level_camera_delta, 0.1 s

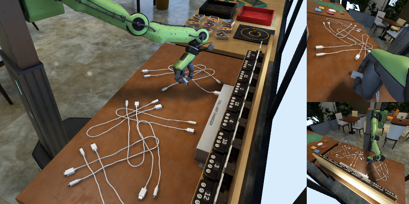R 148 661 904, 13 96 -23, -89 1 -46, 1, tips 17 35 106, 19 56 109, 6 45 65, -10 43 58. Base. Camera 1536, 0 65 76, 100 -1 0

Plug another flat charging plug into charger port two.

R500500500500500500499t501504499i501495497m500500499r500500500
